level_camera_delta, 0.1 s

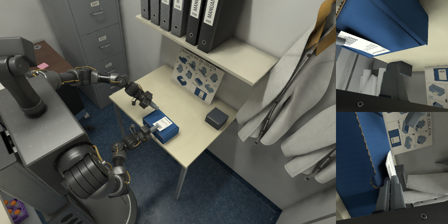R -17 1053 737, 74 14 66, 10 -99 9, 0. L -22 1001 857, 75 64 -17, 22 0 98, 0. Base. Camera 1138, 4 77 64, 100 -5 0

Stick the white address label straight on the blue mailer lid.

R500500500500500500501 L540519463500495500500 B500500500
